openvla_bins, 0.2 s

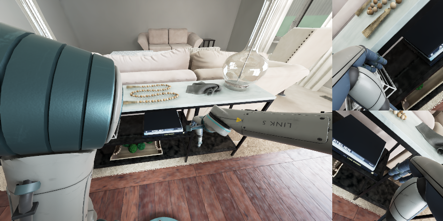R 142 111 529, 0 78 63, -3 -63 78, 93, tips 15 -10 122, 21 103 119, 4 105 123, -13 105 119, -28 101 98. L -274 73 584, 0 78 63, 3 63 -78, 93, tips 15 10 122, 21 -103 119, 4 -105 123, -13 -106 119, -28 -102 98. Camera 1151, 0 -78 -63

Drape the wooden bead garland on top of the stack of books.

128 128 128 128 128 128 255 128 128 128 128 128 128 128 128 128 128 128 128 128 128 128 128 128 128 128 128 128 229 128 128 128 125 128 128 128 159 123 128 157 129 129 143 134
